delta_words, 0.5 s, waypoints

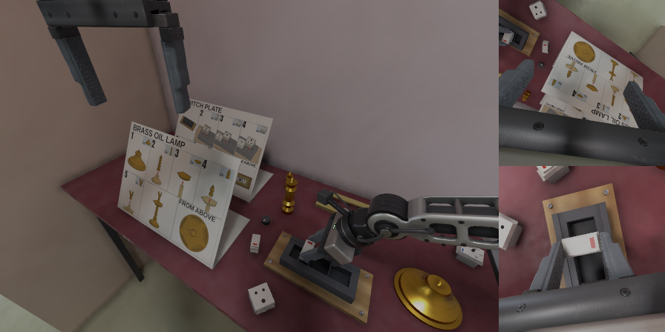R 149 459 289, -43 87 26, 53 0 85, 44. L -139 83 255, 0 100 0, -98 0 21, 110. Base. Head 12 36. Camera 543, 0 59 81, 100 0 0

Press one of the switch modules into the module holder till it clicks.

R down 15 away 1 tipaway 0 close 10 L right 0 B500500500
